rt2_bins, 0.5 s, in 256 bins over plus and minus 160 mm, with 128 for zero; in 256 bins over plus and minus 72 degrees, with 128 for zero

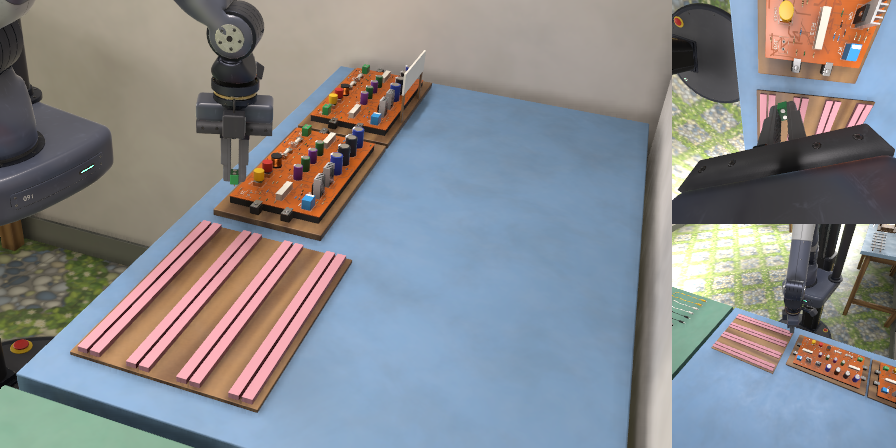R 426 156 99, 0 -1 -100, 83 56 -1, 12. Base. Camera 1107 -740 696, -41 75 -52, 85 52 6

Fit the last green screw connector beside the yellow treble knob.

0 110 181 108 128 128 93 255 128 128 128
